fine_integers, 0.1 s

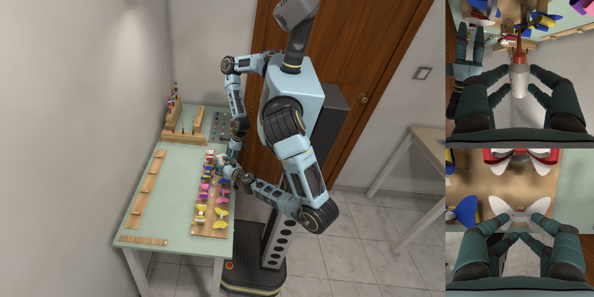R 217 -182 63, 16 2 -99, 7 -100 -1, 34, tips 18 -24 131, 19 26 131, -19 8 131, -19 -9 130. L 254 -16 169, 59 -74 -31, 78 62 0, 27, tips 19 21 131, 19 -22 131, -19 -22 131, -19 21 131. Base. Camera 197 806 963, 5 -76 -65, -99 -12 7
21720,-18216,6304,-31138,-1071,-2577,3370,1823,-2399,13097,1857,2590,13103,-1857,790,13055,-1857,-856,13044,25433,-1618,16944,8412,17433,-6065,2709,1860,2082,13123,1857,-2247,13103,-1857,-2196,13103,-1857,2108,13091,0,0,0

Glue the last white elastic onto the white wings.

21701,-18218,6296,-31137,-1074,-2570,5336,1823,-3499,13097,1857,3690,13103,-1857,2990,13055,-1857,-2956,13044,25437,-1621,16951,8428,17431,-6080,1249,1859,1663,13018,2157,-1550,12911,-1757,-1492,12911,-1857,1419,12897,-3,0,-4
